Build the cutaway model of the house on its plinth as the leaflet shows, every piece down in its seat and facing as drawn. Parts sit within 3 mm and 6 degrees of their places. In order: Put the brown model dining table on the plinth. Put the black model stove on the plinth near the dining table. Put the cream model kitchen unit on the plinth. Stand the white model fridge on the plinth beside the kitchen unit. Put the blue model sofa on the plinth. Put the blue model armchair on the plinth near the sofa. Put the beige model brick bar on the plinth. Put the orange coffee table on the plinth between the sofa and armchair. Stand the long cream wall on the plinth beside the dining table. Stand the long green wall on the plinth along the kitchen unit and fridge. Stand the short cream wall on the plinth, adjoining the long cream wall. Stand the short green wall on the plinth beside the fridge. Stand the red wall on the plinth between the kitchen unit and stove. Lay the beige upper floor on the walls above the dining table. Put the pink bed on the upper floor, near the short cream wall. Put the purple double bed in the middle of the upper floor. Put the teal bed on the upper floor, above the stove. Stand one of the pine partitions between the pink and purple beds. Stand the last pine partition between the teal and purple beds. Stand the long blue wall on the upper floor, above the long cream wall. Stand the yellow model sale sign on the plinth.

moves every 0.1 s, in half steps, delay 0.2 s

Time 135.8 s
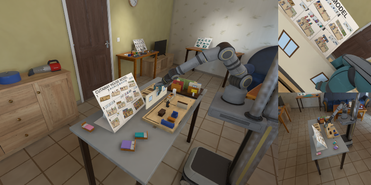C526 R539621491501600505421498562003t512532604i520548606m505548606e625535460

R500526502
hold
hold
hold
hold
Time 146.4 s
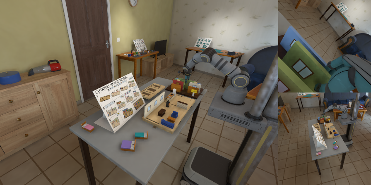C526 R630638592500600500559500581008t513529604i520549606m506550605e626549503

Rt500502499i499498499m500500499
Rt501508497i499496498m499499498
Rt501513496i499495498m499497498
R500498500t501513496i499494498
R500490500m500495498
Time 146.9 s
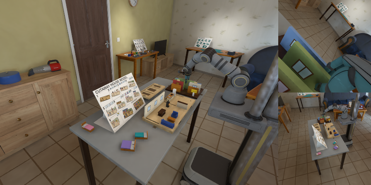C526 R630638592500600500559500581005t513530604i520547605m505547605e626549503

R500478500
R500458500i498493497
R500440500
R500426500
R500422500
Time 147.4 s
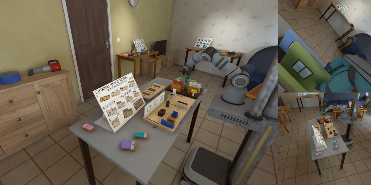C526 R630634592500600500559500581003t513531604i520547605m506547605e626547503

R500434500
R500452500
R502472502
hold
hold
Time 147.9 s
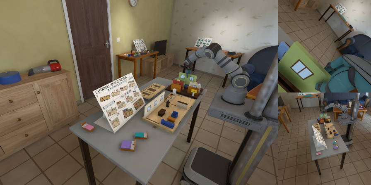C526 R630621592500600500559500581003t513531604i520546605m506547605e630540499

hold
R500500500
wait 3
R498500500
hold
hold
R500490500
R502478500
R502456500
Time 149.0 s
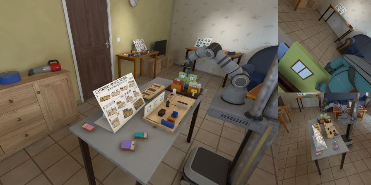C526 R630621592500600500559500581003t513531604i520546605m506547605e630540499

R500436500
R495414495500496500500
R486400488500490500500
R471404474500476500500
R456418457500464500500
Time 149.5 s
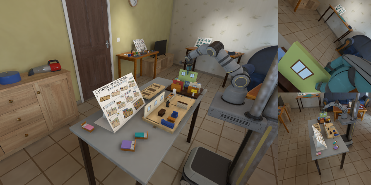C526 R630612591500600500559500581003t513531604i520546605m506547605e632536497

R434444438500448500500
R418466424500436500500
R405484414500426502500
R402494409500422502500
R400498407500420502500
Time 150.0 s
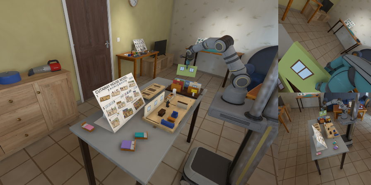C526 R620597583500600501536500593003t513531604i520546605m506547605e640526487

R398498405500420502500
R398498405498420502500
R398500407498422502500
R400502407498422502500
R400508409498422502500
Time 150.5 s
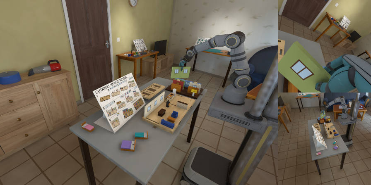C526 R600596564499600500482499598003t512531604i520546605m506547605e650519479

R407526414498426502500
R416546423498434502500
R434574440498448502500
R450596456498460502500
R471614476498476502500
